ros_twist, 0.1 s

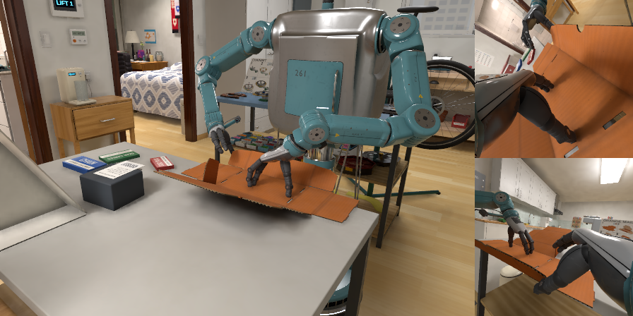R 358 -179 52, 24 74 -63, 83 18 53, 87, tips 16 -4 124, 21 99 126, 4 98 125. L 447 37 14, 18 -2 -98, -1 100 -2, 96, tips 15 13 122, 21 -104 124, 4 -106 125. Base. Camera 1199 477 415, -76 -56 -34, -60 80 1

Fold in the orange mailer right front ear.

right_twist: {linear: {x: 0.108, y: 0.024, z: 0.010}, angular: {x: -0.16, y: 0.09, z: -0.03}}
right_gripper: {position: 0.087}
right_thumb: {thumb_x: 0.000, thumb_y: 0.000, thumb_z: 0.000}
right_index: {index_x: 0.000, index_y: 0.000, index_z: 0.000}
right_middle: {middle_x: 0.000, middle_y: 0.000, middle_z: 0.000}
left_twist: {linear: {x: 0.000, y: 0.000, z: 0.000}, angular: {x: 0.00, y: 0.00, z: 0.00}}
left_gripper: {position: 0.088}
left_thumb: {thumb_x: 0.000, thumb_y: 0.000, thumb_z: 0.000}
left_index: {index_x: 0.000, index_y: 0.021, index_z: 0.001}
left_middle: {middle_x: 0.000, middle_y: 0.000, middle_z: 0.000}
cmd_vel: {linear: {x: 0.000, y: 0.000}, angular: {z: 0.00}}
